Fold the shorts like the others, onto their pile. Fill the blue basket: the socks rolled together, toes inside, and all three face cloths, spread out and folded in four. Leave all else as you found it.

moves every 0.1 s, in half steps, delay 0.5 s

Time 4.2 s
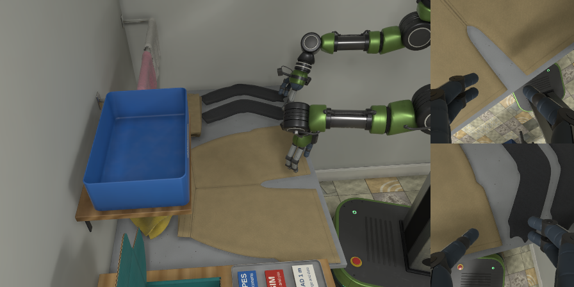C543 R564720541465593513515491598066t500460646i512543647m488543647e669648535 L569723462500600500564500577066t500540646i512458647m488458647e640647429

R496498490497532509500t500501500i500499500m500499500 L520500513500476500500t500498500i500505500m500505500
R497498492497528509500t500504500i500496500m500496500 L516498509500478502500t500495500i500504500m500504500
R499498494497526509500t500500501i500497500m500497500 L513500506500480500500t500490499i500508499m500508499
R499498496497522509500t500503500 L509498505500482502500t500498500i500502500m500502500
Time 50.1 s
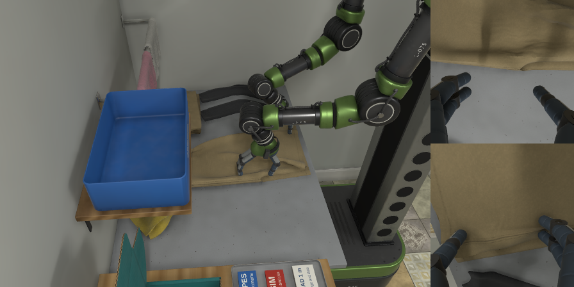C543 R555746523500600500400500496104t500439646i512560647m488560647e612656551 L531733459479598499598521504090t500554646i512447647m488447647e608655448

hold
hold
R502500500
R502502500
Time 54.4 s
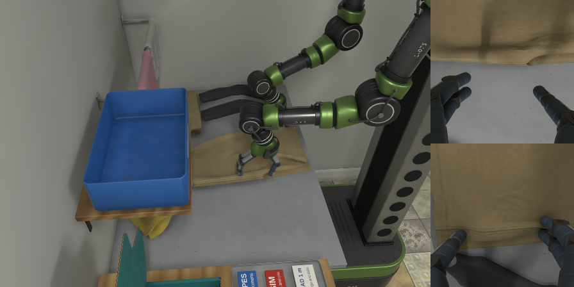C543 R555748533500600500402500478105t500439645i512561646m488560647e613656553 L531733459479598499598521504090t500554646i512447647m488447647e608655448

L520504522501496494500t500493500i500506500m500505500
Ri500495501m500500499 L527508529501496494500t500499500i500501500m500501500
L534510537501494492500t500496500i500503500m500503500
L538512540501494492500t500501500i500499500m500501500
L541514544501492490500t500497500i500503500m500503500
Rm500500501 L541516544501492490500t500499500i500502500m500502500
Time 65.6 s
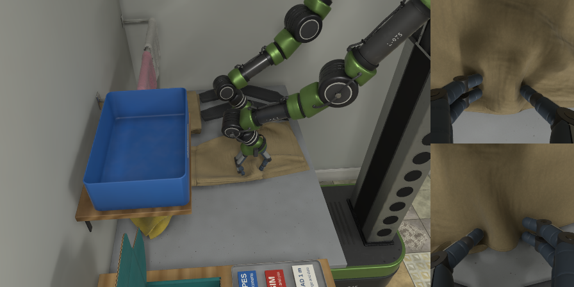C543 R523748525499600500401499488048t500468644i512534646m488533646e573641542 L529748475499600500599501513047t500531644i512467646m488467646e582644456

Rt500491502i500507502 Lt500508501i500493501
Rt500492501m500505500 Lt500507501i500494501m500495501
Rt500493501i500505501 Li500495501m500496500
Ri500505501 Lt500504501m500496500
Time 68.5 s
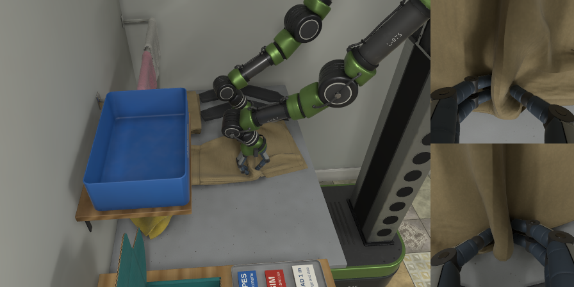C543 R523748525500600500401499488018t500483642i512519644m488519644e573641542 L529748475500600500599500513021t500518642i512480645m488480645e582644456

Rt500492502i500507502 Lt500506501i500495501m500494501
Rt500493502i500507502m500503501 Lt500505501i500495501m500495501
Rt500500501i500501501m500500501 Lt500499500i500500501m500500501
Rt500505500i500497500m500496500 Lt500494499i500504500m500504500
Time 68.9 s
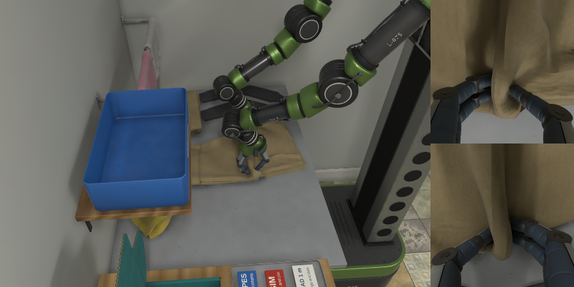C543 R523748525499600500401499488022t500481643i512520645m488520645e573641542 L529748475500600500599500513024t500521644i512479646m488480645e582644456

Rt500509498i500494499m500493498 Lt500489497i500508498m500508498
Ri500493499m500493498 Lt500488497i500510498m500509498
Rt500509497i500492498m500492498 Lt500488496i500511497m500510497
Ri500494499m500495499 Lt500492498i500508498m500507499
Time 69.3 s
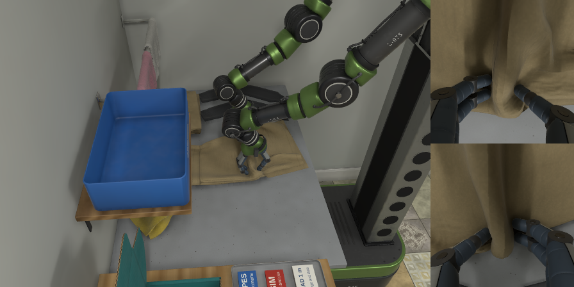C543 R523748525499600500401499488032t500475645i512523646m488525646e573641542 L529748475500600500599500513033t500526645i512476646m488476646e582644456

Rt500508497i500492498m500493498 Lt500492498i500508498m500507499
Rt500506499m500495499 Lt500496500i500505500m500504500
Rt500510497i500490498m500492498 Lt500494499i500507499m500506499
Ri500491498m500493498
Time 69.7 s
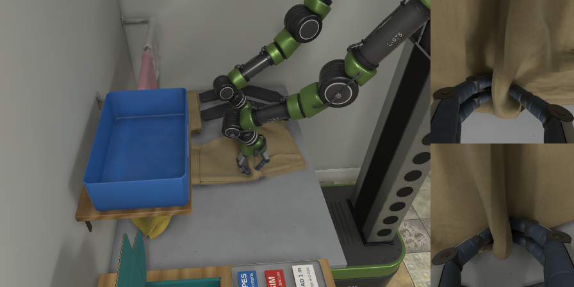C543 R523748525500600500401499488019t500483643i512518645m488519645e573641542 L529748475500600500599500513016t500516643i512483645m488483645e582644456

Rt500513494i500487496m500489496 Lt500491497i500509497m500508498
Rt500512495
Rt500514494i500486495m500487496 Lt500486494i500513495m500513495
Rt500515493m500487495
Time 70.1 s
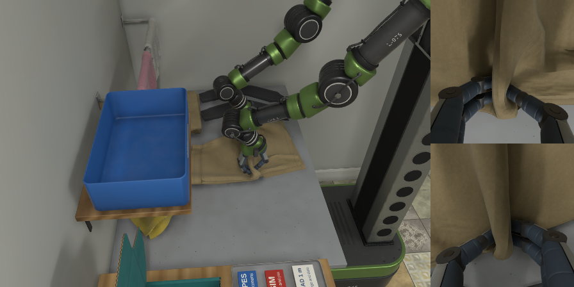C543 R523748525499600500401499488007t500489642i512513644m488513644e573641542 L529748475500600500599500513007t500511642i512487645m488488644e582644456

Ri500486494 Lt500485492i500515494m500514494
Ri500485494m500487494 Lt500484492
Lm500514494
Rm500487495
hold
hold
hold
Rt500516492
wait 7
R504498502500500502500 L504498500500500502500
R504494502501500506500 L504494500501500506500
R506486501501500508500 L504486500501500510500
R506476501499500512500 L504476500499500512500
R506468501499500514500m500486494 L504466500499500514500
R504460502500500516500 L504460500500500516500m500515494
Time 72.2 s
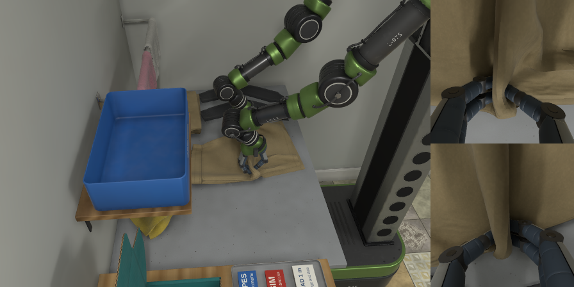C543 R523748525499600500401499488004t500490642i512511645m488512645e574642542 L529748475499600500599501513003t500509642i512489645m488489645e583644456

R502456500500500516500 L502456500500502516500
R502454500500500516500 L502456500500500516500
R502456500500500516500 L500456500500500518500i500515493
R502456500500500518500 L502456500500500518500
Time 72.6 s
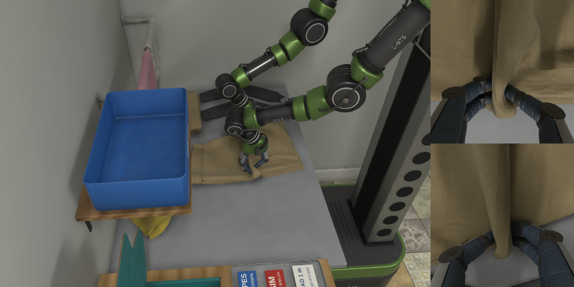C543 R523745525494600500401494488004t500490642i512511645m488512645e583647544 L529745475494600500599506513003t500509642i512489645m488489645e590649455

R502458500500500520500 L502458500498500520500
R502458500498500522500 L502458500498500520500
R502458500499500524500 L502458500498500522500
R502456500499500524500 L502456500499500524500
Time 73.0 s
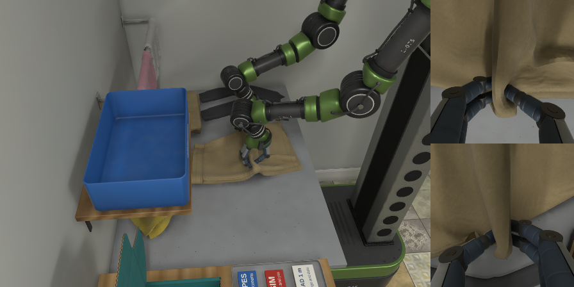C543 R523738525485599499402485488004t500490642i512511645m488512645e592651547 L529738475485599500598515512003t500509642i512489645m488489645e600652453

R502456502499500524500 L502456500499500526500
R500454502499500524500 L500454500499500526500
R500454502499500526500 L500454500499500526500
R498454500499500528500 L498454500499500526500
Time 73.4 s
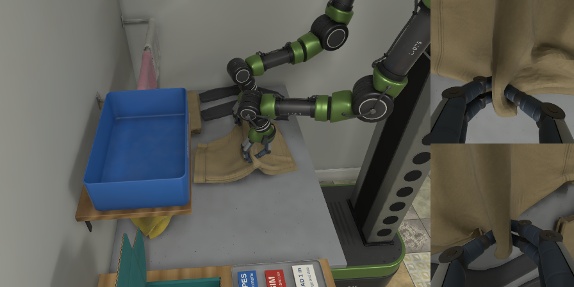C543 R523732525473596499404473488004t500491642i512511645m488512645e601654549 L529731475474596499596526512003t500509642i512489645m488489645e608655451

R500454500499500528500 L498454498499500526500
R500454500499500528500 L498452498499500528500
R498452500499500528500 L498452500499500528500
R498452500499500528500 L500454500499502528500
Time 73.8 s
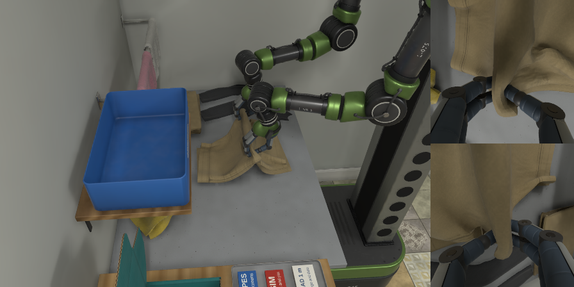C543 R522724526460592498409461488004t500491642i512511645m488512645e610656551 L528724475460592498591540512003t500509642i512489645m488489645e617656449

R498452500499500528500 L498454500499502528500
R498454500499500528500 L498454498499500528500
R498456500499500526500t500515493 L496454498499500528500
R498456500499500526500 L496454500499500528500
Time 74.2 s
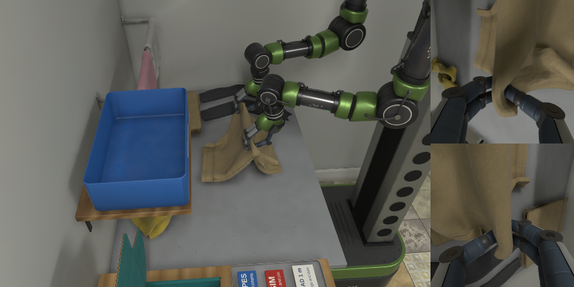C543 R521717526447585498416447489004t500491642i512511645m488512645e618657554 L527717475447585497584553512003t500509642i512489645m488489645e624657447

R496456500499500528500 L496456500499500528500
R496458500499500528500 L496458500499500528500
R494458501499500528500t500515493 L496460500499500528500
R494460501499500528500 L494458501499500528500
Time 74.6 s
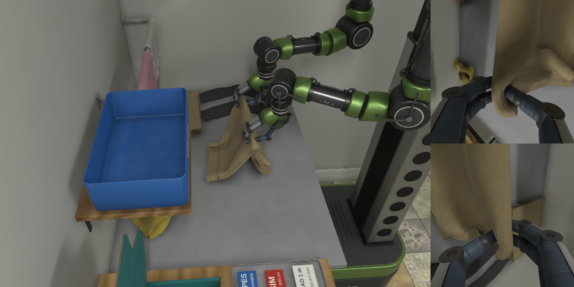C543 R521710526435576497425435489004t500491641i512511645m488512645e624657556 L526709475435576497575565511003t500509642i512489645m488489646e631657444

R492458501499500530500 L492458499499500528500
R492456503499500530500i500484493 L490456499499500530500
R490454503497500530500 L490456501499500530500
R488454501497500530500 L488454501497500532500
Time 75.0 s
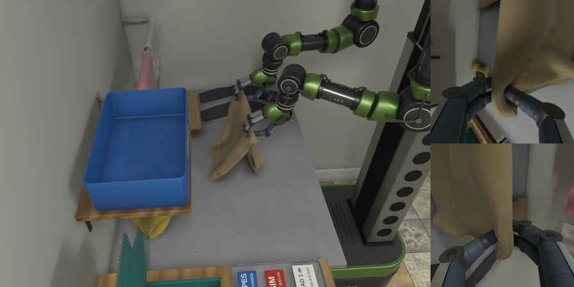C543 R519703526424565497436424490004t500491641i512511645m488512645e630656559 L525702475424565497564576510003t500509642i512489645m488489646e636656442

R488456501497500532500 L486456501497500532500
R486458501499500532500 L486456501497500532500
R488460503499500530500 L486460501499502530500
R488462501499500528500 L488462501499500528500
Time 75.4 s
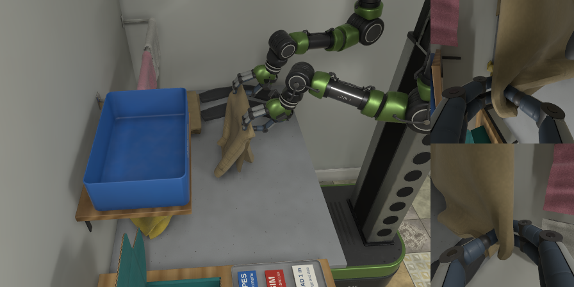C543 R517696526415552497449415490003t500491641i512512645m488512645e635656561 L523695475414552496551585510003t500508641i512489645m488489646e640656440

R490468503499500526500 L490468499499500526500
R492474501499500526500 L492472501499500524500
R494480503498500522500 L494480501498500522500
R496486500498500520500 L496486500500500520500
